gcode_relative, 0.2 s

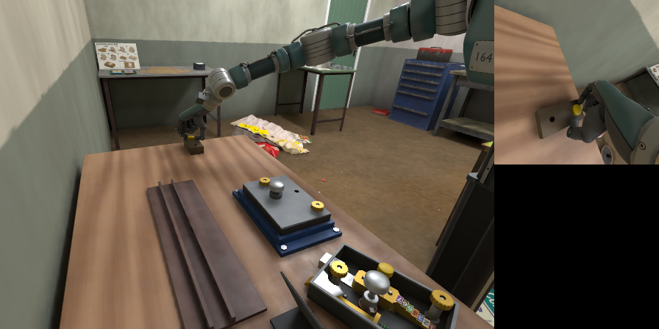R 695 -415 22, 0 0 -100, 87 -49 0, 16, tips 17 25 106, 17 69 107, 6 43 74, -10 40 66, -21 39 59. Base. Camera 667 450 361, -17 -88 -45, -98 17 4

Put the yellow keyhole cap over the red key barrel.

G91 G1 X0.0 Y0.0 Z0.0 A0.0 B0.0 C0.0 S11.3
M100 (index) 0.5 -1.6 0.0
